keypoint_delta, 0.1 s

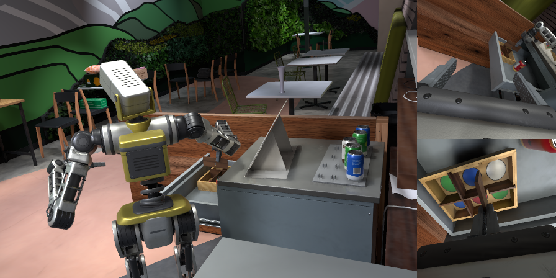R -21 784 2023, -17 98 9, -46 0 -89, 4. L -618 629 1692, 56 33 76, 83 -25 -50, 110. Base. Camera 950, -3 31 95, 100 10 0

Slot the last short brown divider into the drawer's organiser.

R495537499501500493507500500 L500500500 B500500500
